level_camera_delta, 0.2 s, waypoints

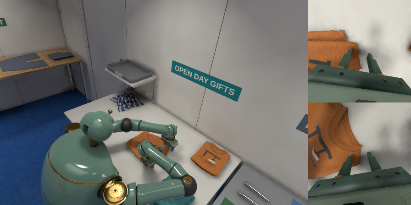R 27 964 720, 16 95 26, 55 13 -82, 46. L 162 961 856, 12 97 22, 72 7 -69, 46. Base. Camera 997, 3 56 83, 100 -5 0

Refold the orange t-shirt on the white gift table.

R500505500 L501505500 B500500500
